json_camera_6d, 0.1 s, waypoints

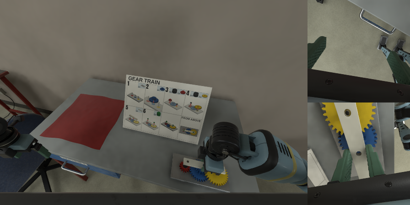R 201 249 511, -1 71 71, -23 69 -69, 25. L -493 213 521, 0 71 70, 100 0 0, 110. Base. Head 0 45. Camera 1428, 0 -71 -71
{"right": {"position": [0.201, 0.249, 0.511], "rotation": [0.973, 0.168, -0.157, -0.230, 0.685, -0.691], "gripper": 0.025}, "left": {"position": [-0.493, 0.213, 0.521], "rotation": [0.001, -0.704, 0.711, 1.000, 0.004, 0.002], "gripper": 0.110}, "base": [0.000, 0.000, 0.000], "head": [0.001, 0.786]}

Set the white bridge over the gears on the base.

{"right": {"position": [0.200, 0.253, 0.517], "rotation": [0.973, 0.167, -0.157, -0.229, 0.686, -0.691], "gripper": 0.000}, "left": {"position": [-0.493, 0.212, 0.521], "rotation": [0.002, -0.708, 0.706, 1.000, 0.001, -0.001], "gripper": 0.110}, "base": [0.000, 0.000, -0.001], "head": [0.005, 0.786]}
